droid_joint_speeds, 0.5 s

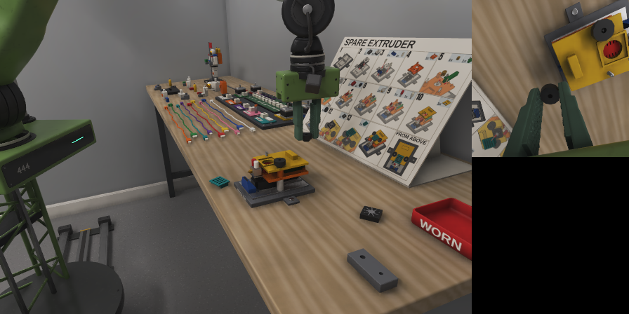R joints 1 40 103 0 36 -113, 853 -16 92, 1 0 -100, -93 -37 -1, 22. Torso joints 597. Base. Camera 846 -644 317, -21 90 -38, 98 20 -7

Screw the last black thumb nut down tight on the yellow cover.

[0.05, -0.11, 0.29, -0.01, -0.18, -1.34, 0.84, 0.000, 0.000, 0.000, 0.000]
